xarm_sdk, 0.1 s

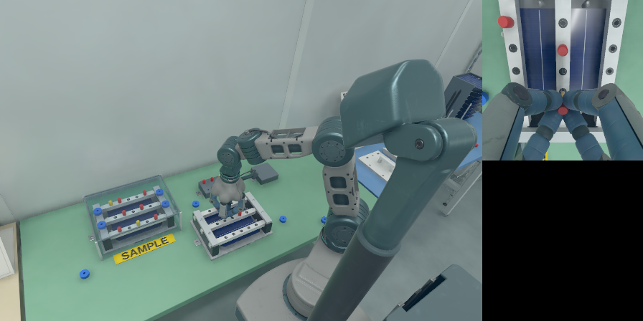R 422 69 112, 0 0 -100, -69 72 0, 8, tips 0 -14 157, 14 0 158, 0 13 158, -13 0 158. Base. Camera -150 453 921, 62 -45 -64, -52 -85 10
arm.set_servo_cartesian([421.6, 69.4, 111.8, 179.7, 0.0, -136.3])
arm.set_gripper_position(42)
arm.move_thumb(0.0, -13.6, 156.7)
arm.move_index(13.7, 0.0, 157.6)
arm.move_middle(0.0, 13.3, 158.1)
arm.move_ring(-12.9, 0.0, 157.6)
base.move(0.0, 0.0, 0.0)

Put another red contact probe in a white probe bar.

arm.set_servo_cartesian([422.2, 71.0, 102.3, 179.7, 0.5, -136.3])
arm.set_gripper_position(0)
arm.move_thumb(0.0, -10.6, 155.0)
arm.move_index(5.9, 0.0, 153.7)
arm.move_middle(0.0, 4.4, 153.9)
arm.move_ring(-5.1, 0.0, 153.6)
